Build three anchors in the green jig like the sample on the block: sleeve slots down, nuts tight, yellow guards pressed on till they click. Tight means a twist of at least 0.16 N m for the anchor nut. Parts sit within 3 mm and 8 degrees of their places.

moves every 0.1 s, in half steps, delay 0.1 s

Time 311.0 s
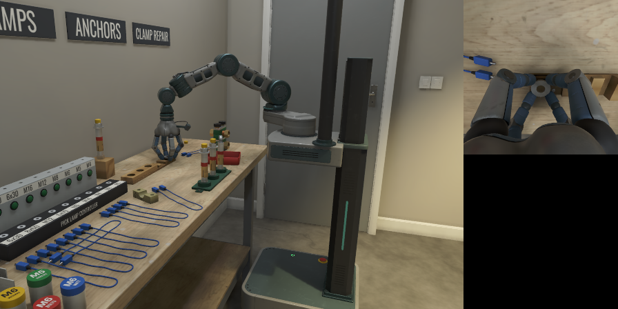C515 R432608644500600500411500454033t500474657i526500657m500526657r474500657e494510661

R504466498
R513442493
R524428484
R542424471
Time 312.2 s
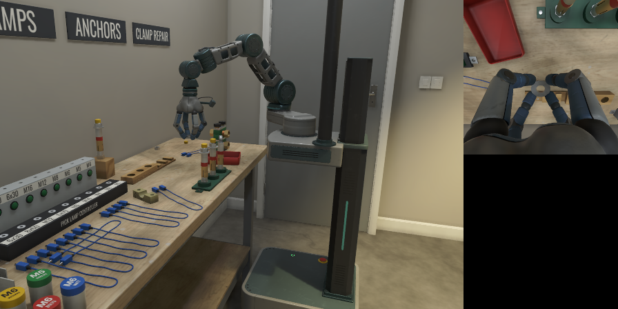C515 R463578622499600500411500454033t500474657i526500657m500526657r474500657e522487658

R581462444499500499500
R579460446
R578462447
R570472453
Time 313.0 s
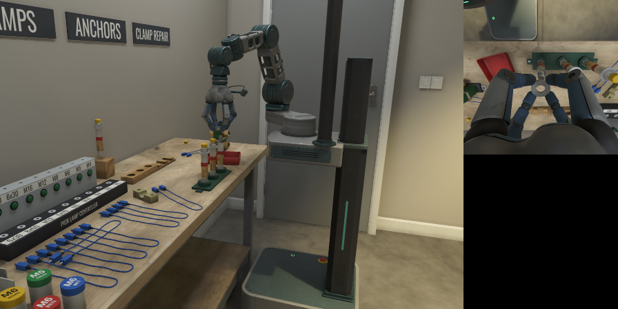C515 R491568603500600500411500454033t500474657i526500657m500526657r474500657e534481655

R501518499
R499508501
R499506501
hold
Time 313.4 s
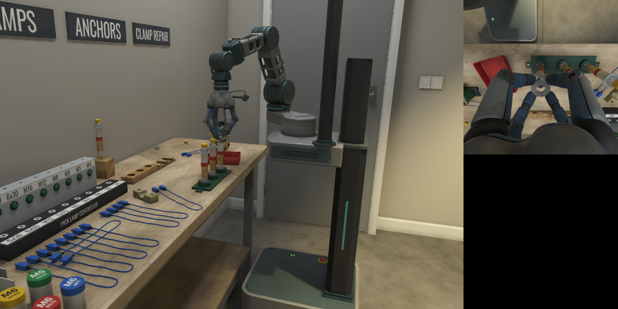C515 R491571602500600500411500454033t500474657i526500657m500526657r474500657e534483655

hold
hold
R500504500
R500510500
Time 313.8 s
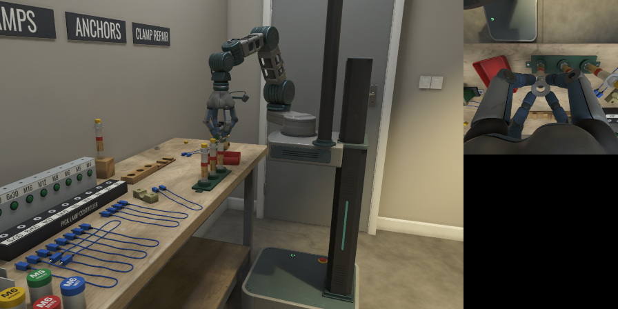C515 R491572602500600500411500454033t500474657i526500657m500526657r474500657e534483655

R500514500
R500516500
R500520500
R500524500
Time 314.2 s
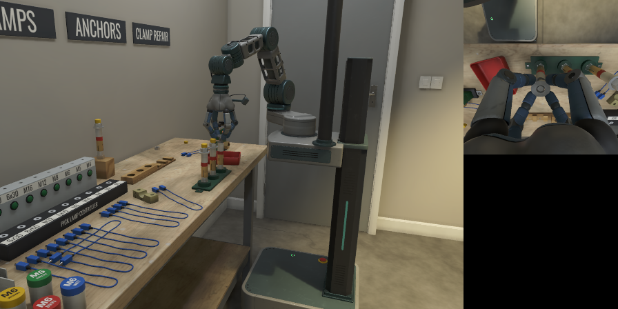C515 R491576602500600500411500454033t500474657i526500657m500526657r474500657e534484654

R501526501
R500524500t500505498i491500496m500491496r509500496
R500516500t500502500i497500499m500497499r503500499
Rt500499500i501500500m500501500r499500500
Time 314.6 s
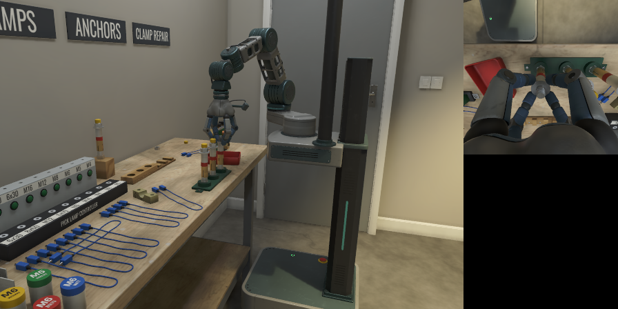C515 R491580602500600500411500454034t500474657i526500657m500526657r473500657e533485653

Rt500497500i503500500m500503500r497500500
Rt500495500i505500500m500505500r495500500
Rt500490500i510500500m500510500r491500500
Rt500493500i508500500m500508500r493500500
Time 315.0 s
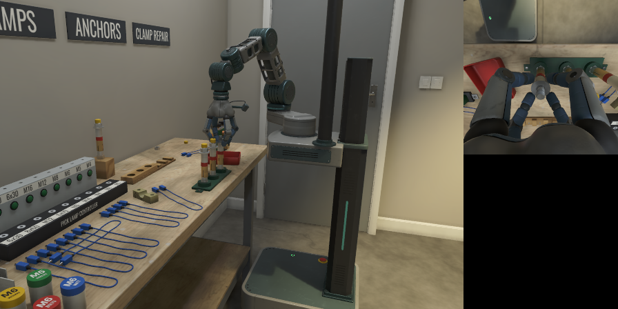C515 R491580602500600500411500454045t500468657i531500658m500532657r468500657e533485653

Rt500496500m500505500
hold
hold
R499484501t500498500i501500500m500501500r498500500
R497466503
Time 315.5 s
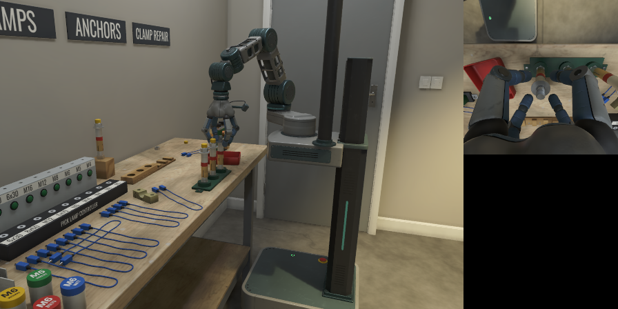C515 R491580602500600500411500454053t500464657i537500658m500536657r464500657e533484653

R489444514500494500500
R478434529500486500500
R459444549500476500500
R445464564500468500500
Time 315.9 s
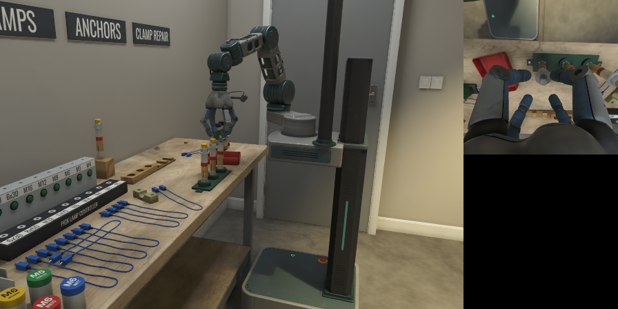C515 R488569606500600499414499448056t500462657i537500658m500537658r462500657e534481658

R437486572501464499500
R435498577503464500500
R434508578501464501500
R434514578501462501500
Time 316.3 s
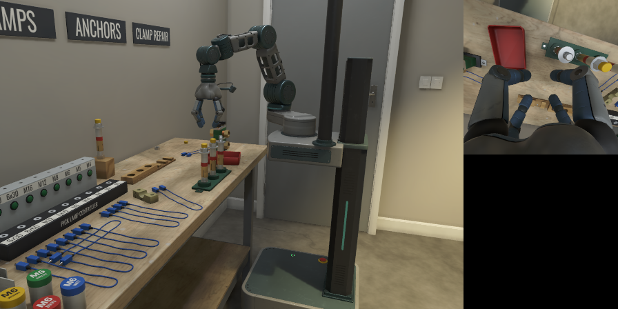C515 R475566622500600500430500428056t500462657i537500658m500537658r462500657e530482663

R435520577500462500500e472522518
R435524574500464500500e466522518
R437530575501464501500e464522518
R437536572501462501500
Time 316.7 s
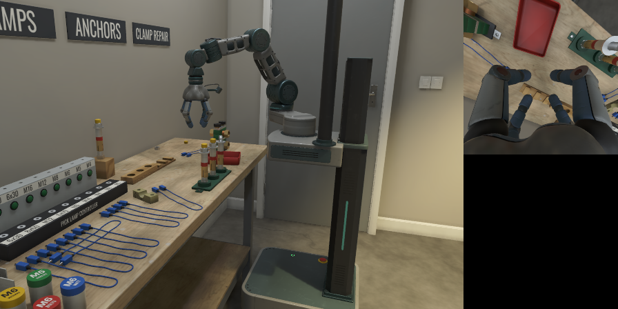C515 R462570638501600500452500412056t500462657i537500658m500537658r462500657e523486667

R438538571501462501500
R439538572500464503500
R438538571500464503500
R438540571501462501500
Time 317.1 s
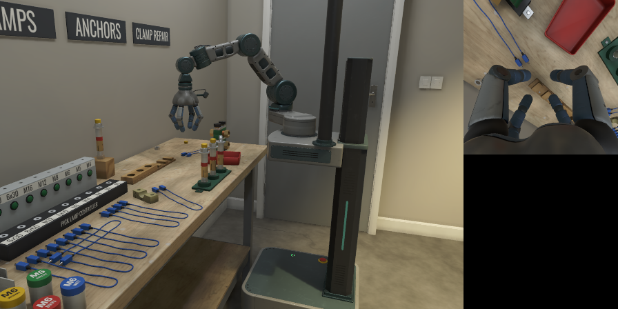C515 R449578654500600500477500403056t500462657i537500658m500537658r462500657e514492671

R438540571501462501500
R439540569500464500500
R439538572500464500500
R439538572500462503500
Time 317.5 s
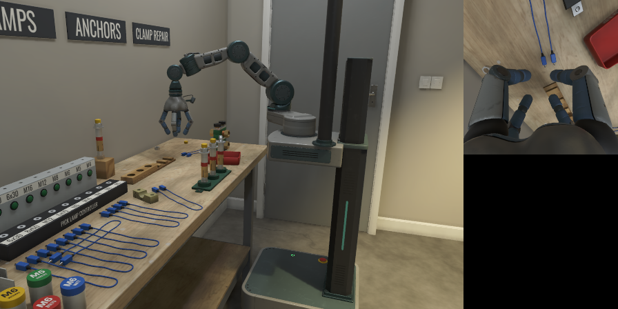C515 R436586669501600500504500400056t500462657i537500658m500537658r462500657e502500676

R438538571500462503500e453554527
R439538569501464501500e450562524
R438540568501464501500
R442538564500466503500
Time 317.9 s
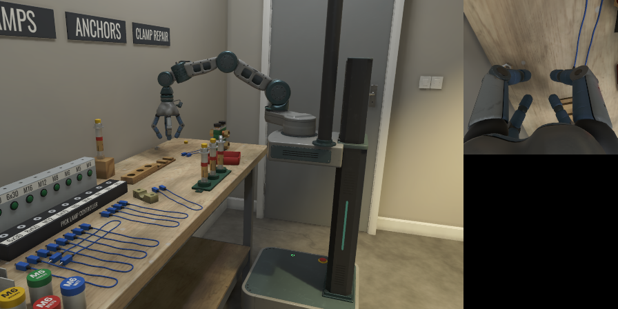C515 R424594685501600500531499405056t500462657i537500658m500537658r462500657e491512682

R455536551500472503500
R471532533501482501500
R485526513501492501500
R494516503
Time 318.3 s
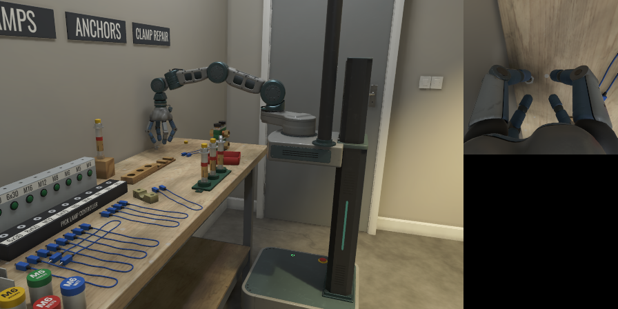C515 R416602694501600500547499412056t500462657i537500658m500537658r462500657e485521684

R500508500
R500504500501500501500
hold
hold
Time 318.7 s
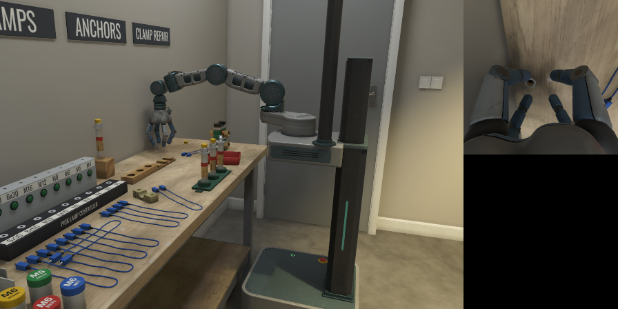C515 R415604694500600500547500412056t500462657i537500658m500537658r462500657e485521684

hold
R500510497
R500522497
R500528497
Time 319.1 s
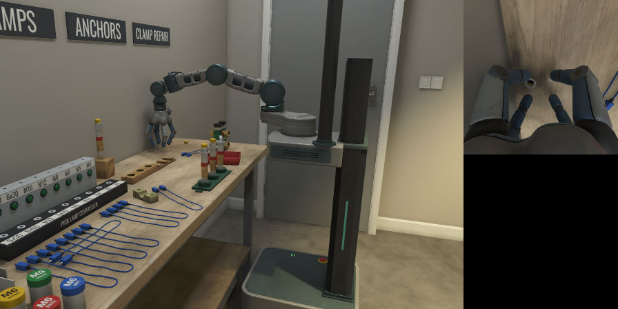C515 R415606694500600500547500412056t500462657i537500658m500537658r462500657e484522684

R500526500
R500516500
hold
R501500499
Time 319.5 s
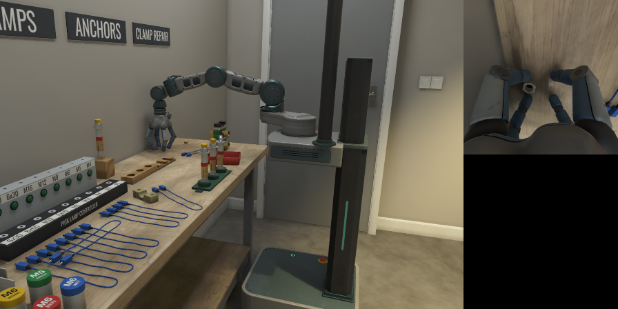C515 R415609694500600500547500412056t500462657i537500658m500537658r462500657e484524684

Rt500504500i495500500m500495500r504500500
R500500500
Rt500504500i495500500m500495500r504500500
Rt500504500i495500500m500495500r504500500
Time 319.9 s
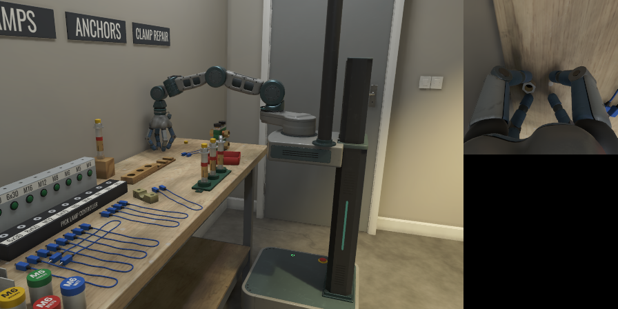C515 R415609694500600500547500412048t500466657i533500658m500533657r466500657e484524684

Rt500504500i495500500m500495500r504500500
Rt500504500i495500500m500495500r504500500
Rt500504500i495500500m500495500r504500500
Rt500504500i495500500m500495500r504500500
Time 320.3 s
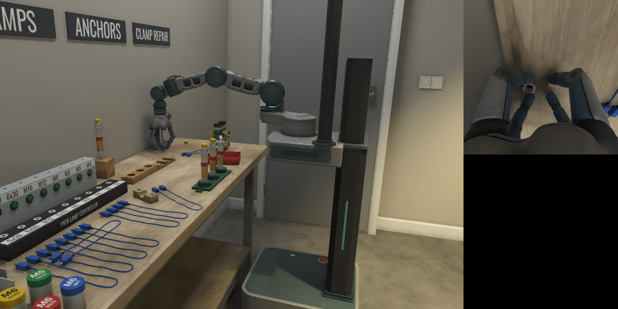C515 R415609694500600500547500412038t500470657i528500658m500527658r470500657e484524684

Rt500501500i495500500m500495500r504500500
Rt500498500i495500500m500495500r499500500
Rt500498500i495500500m500495500
Ri495500500m500495500
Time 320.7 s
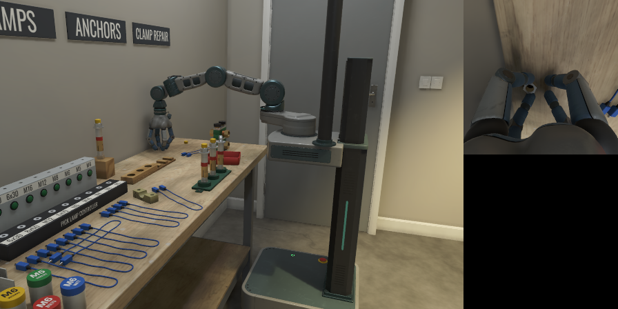C515 R415609694500600500547500412033t500470657i522500658m500522658r470500657e484524684

Ri495500500m500495500
Ri495500500m500495500
Ri495500500m500495500
Ri495500500m500495500
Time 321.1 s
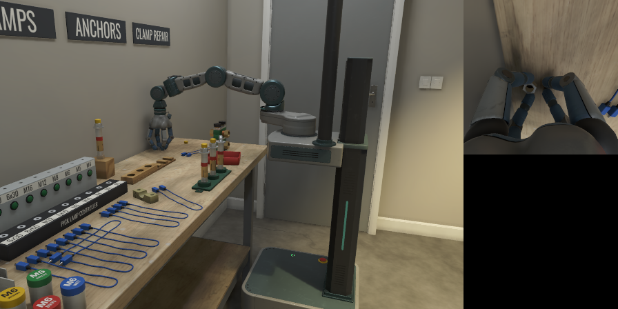C515 R415609694500600500547500412028t500470657i516500658m500516658r469500657e484524684

Ri495500500m500495500
Ri495500500m500495500
Ri494500500m500495500
Ri494500500m500494500
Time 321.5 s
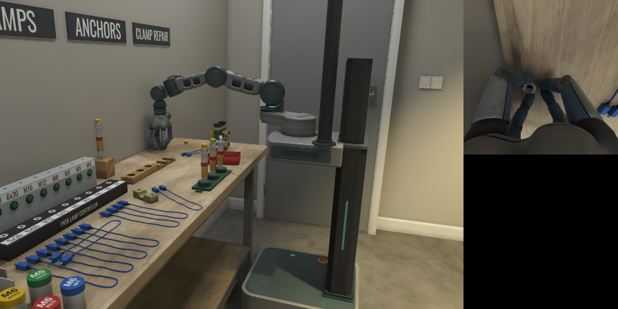C515 R415609694500600500547500412023t500470657i512500658m500512658r469500657e484524684

Rt500501500i497500499m500497499r501500500
Rt500505499i492500495m500491495r508500498
Rt500504500i495500498m500495498r504500500
Rt500501500i496500498m500496498r501500500
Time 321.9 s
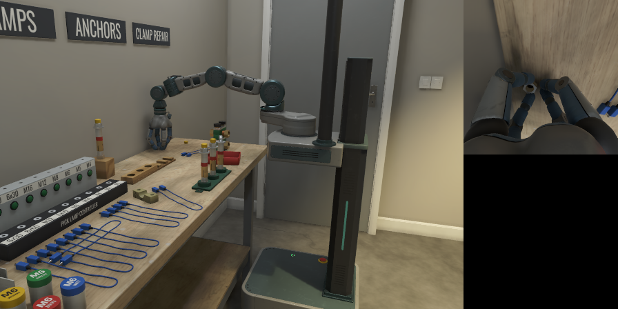C515 R415609694500600500547500412019t500472657i510500658m500510658r472500657e484524684

Rt500503499i491500496m500491496r505500498
Rt500507497i485500492m500485492r512500495
Rt500509496i482500489m500482489r515500493
Rr514500494
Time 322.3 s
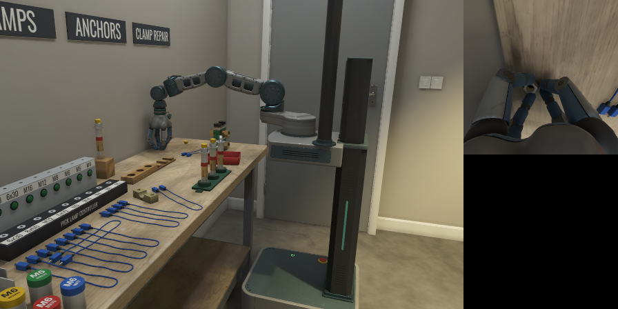C515 R415609694500600500547500412017t500473657i509500658m500509658r473500657e484524684

Rt500508497i482500490m500482490
hold
hold
R501484499
R504464493
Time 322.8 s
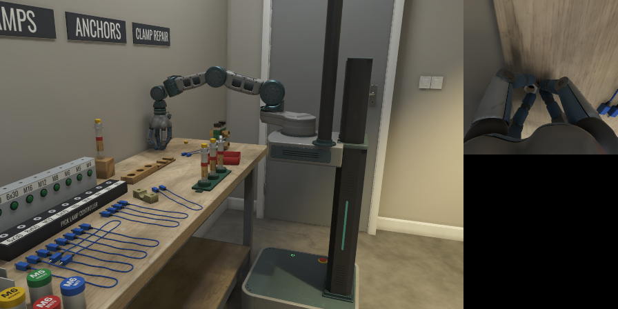C515 R415609694500600500547500412016t500474656i509500658m500509658r473500656e484523684

R518444478500510500500
R532438461500520500500
R549446439500528500500
R562458424499534499500e555442477
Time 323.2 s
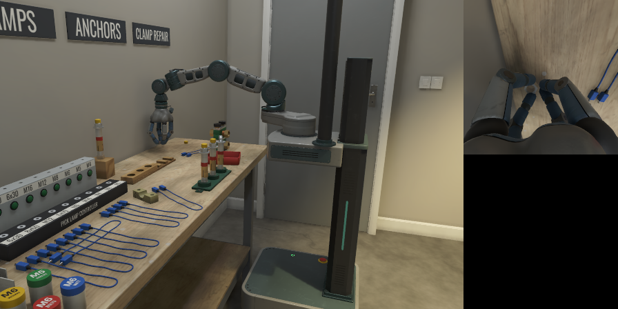C515 R420598688499600500539501408016t500474656i509500658m500509658r473500656e491512681

R569466416499536499500e557448475
R569468416499536499500e556452473
R567470415499536499500
R567470415499536499500
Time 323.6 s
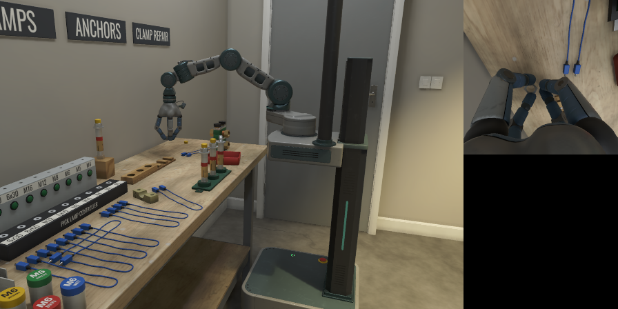C515 R434591671499600500514500401016t500474656i509500658m500509658r473500656e503501675

R570470415499536499500
R570470415499536499500
R567470415500536497500
R567470415500536497500
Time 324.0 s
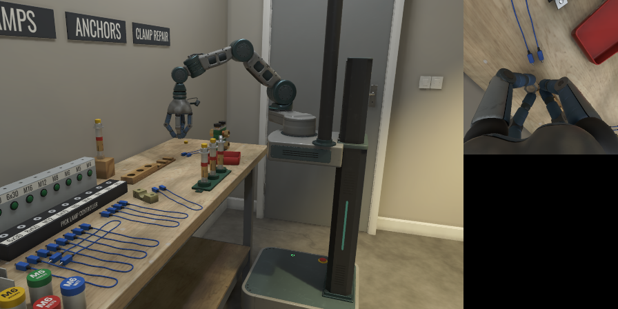C515 R448585653499600500488500401016t500474656i509500658m500509658r473500656e514492669

R567470415499536499500
R567468415499536499500
R567468415499534499500e539484476
R569470413499534499500
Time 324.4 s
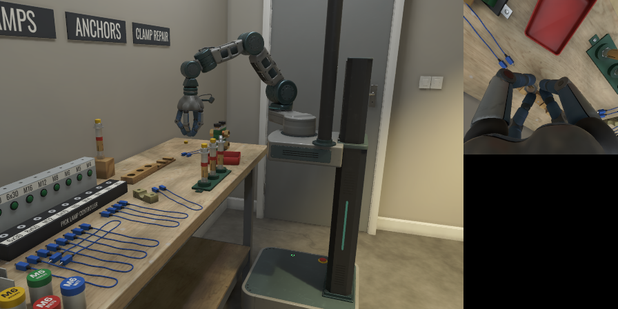C515 R461578635499600500462500407016t500474656i509500658m500509658r473500656e523487663

R569470416499536499500
R567470415499536499500
R567470415500536497500
R566470416500536497500
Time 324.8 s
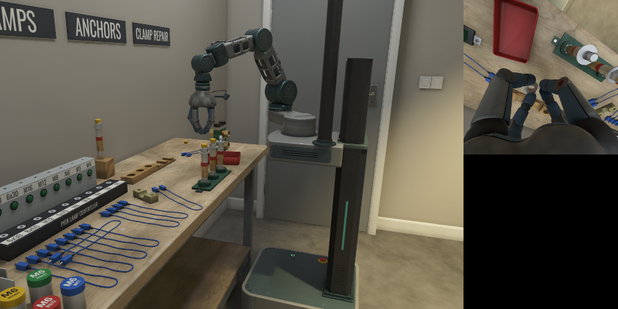C515 R476572617500600500440500420016t500474656i509500658m500509658r473500656e530483658

R563472422500534500500
R556476429500530500500
R544488448499522499500
R527502465499514499500
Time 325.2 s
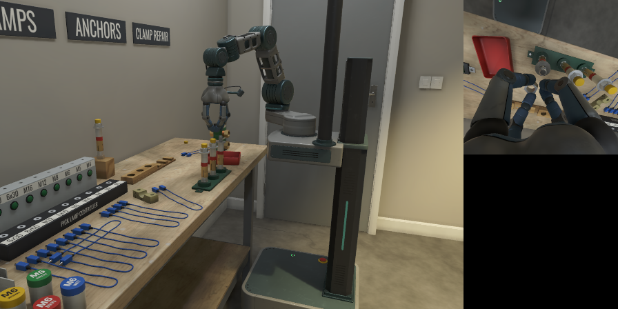C515 R488566601500600501423500436016t500474656i509500658m500509658r473500656e533482653

R512512484
R503512494500502500500
R500510500
hold
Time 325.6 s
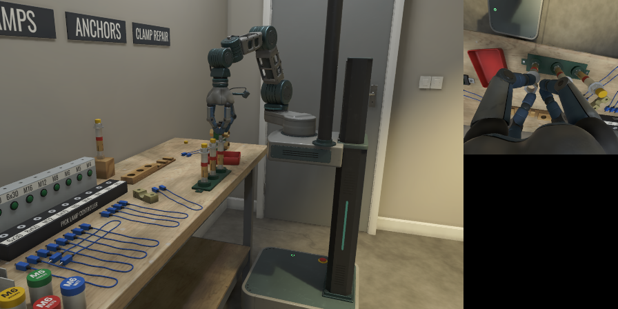C515 R490569597500600500420500440016t500474656i509500658m500509658r473500656e532483652

hold
hold
R499506501
R499512501
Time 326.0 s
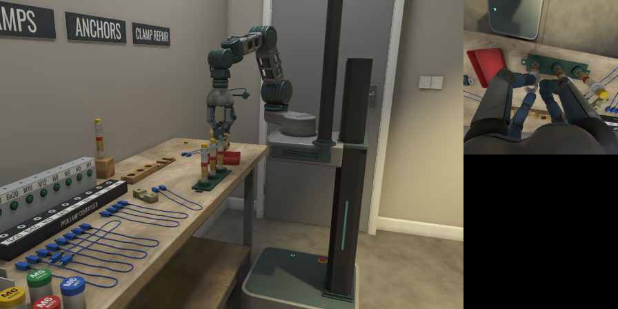C515 R490569597500600500420500440016t500474656i509500658m500509658r473500656e532483652

R500516503
R501516501
R500518500e501510496
R500518500t500506498i486500493m500486493r510501496
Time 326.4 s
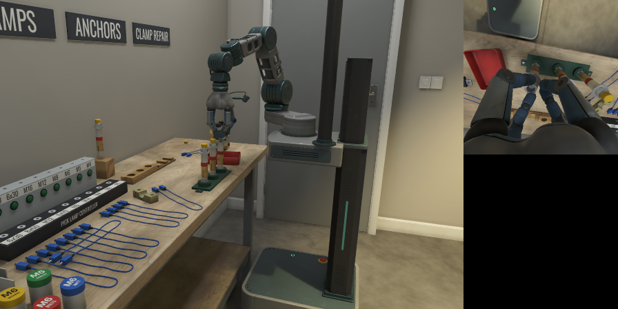C515 R490573598500600500420500440016t500474656i509500658m500509658r473500656e532484651

R500512500t500502500i495500498m500495498r503500499
Rt500499500i501500500m500501500r499500500
Rt500497500i503500500m500503500r497500500
Rt500495500i505500499m500505499r495500500
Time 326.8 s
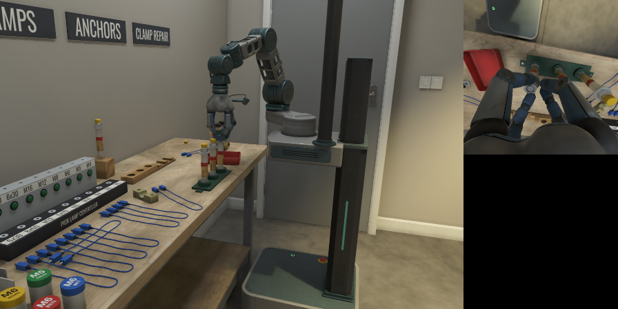C515 R490574597500600500420500440021t500472657i512500659m500512659r471500657e532485651

Rt500482500i526500499m500526499r482500500
Rt500480500i527500498m500527498r481500500
Rt500489501m500523499r488500501
Rt500501500i511500499m500511499r499500500
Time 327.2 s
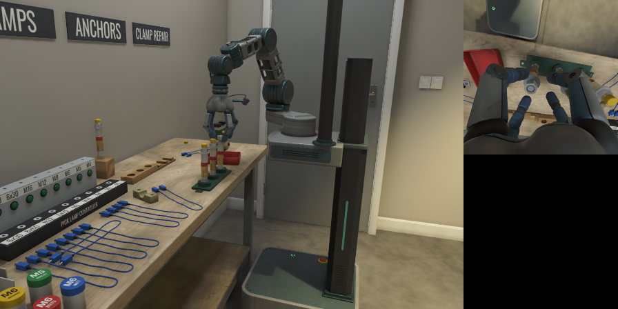C515 R490574598500600500420500440064t500453657i536500658m500536658r454500657e532485651

Rt500507501r506500501
Rt500506500r506500500
Rt500503500
hold
